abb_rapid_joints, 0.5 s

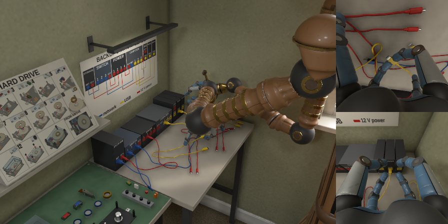R joints 90 -7 -76 113 12 -50 115, 762 -306 168, 89 0 -45, -32 -70 -64, 43, tips 0 -31 179, 31 0 179, 0 31 179, -31 0 179. L joints 4 54 -87 79 51 -89 52, 591 -143 32, 3 6 -100, -91 41 0, 10, tips 0 15 162, 137 0 164, 0 -15 162, -121 0 174. Torso joints 456. Base. Camera -11 1209 1011, 45 -74 -49, -85 -52 0
T_ROB_R: MoveAbsJ [89.6,-7.1,-75.8,112.7,11.9,-49.6,115.1], vmax, fine, tool0;
T_ROB_R: g_MoveTo 42.8;
T_ROB_R: Set_thumb [0.0,-31.2,179.1];
T_ROB_R: Set_index [30.9,0.2,178.9];
T_ROB_R: Set_middle [-0.2,31.2,179.1];
T_ROB_R: Set_ring [-31.2,0.1,178.9];
T_ROB_L: MoveAbsJ [4.5,53.7,-87.4,79.4,51.3,-88.8,51.6], vmax, fine, tool0;
T_ROB_L: g_MoveTo 10.4;
T_ROB_L: Set_thumb [0.0,14.8,161.8];
T_ROB_L: Set_index [137.0,-0.1,164.2];
T_ROB_L: Set_middle [-0.2,-15.1,161.7];
T_ROB_L: Set_ring [-121.2,-0.3,174.0];
Set_torso [456.3];
Set_base [0.0,0.0,0.0];

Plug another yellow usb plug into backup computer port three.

T_ROB_R: MoveAbsJ [89.6,-7.2,-75.7,112.6,11.9,-49.6,115.1], vmax, fine, tool0;
T_ROB_R: g_MoveTo 42.9;
T_ROB_R: Set_thumb [0.0,-31.5,179.1];
T_ROB_R: Set_middle [-0.2,31.2,179.2];
T_ROB_R: Set_ring [-31.1,0.1,178.9];
T_ROB_L: MoveAbsJ [6.6,51.0,-80.3,80.7,50.0,-95.5,82.4], vmax, fine, tool0;
T_ROB_L: g_MoveTo 0.0;
T_ROB_L: Set_thumb [0.0,1.8,151.8];
T_ROB_L: Set_index [122.7,-0.1,172.9];
T_ROB_L: Set_middle [-0.2,5.4,145.2];
T_ROB_L: Set_ring [-116.2,-0.3,176.5];
Set_base [0.1,0.0,0.0];
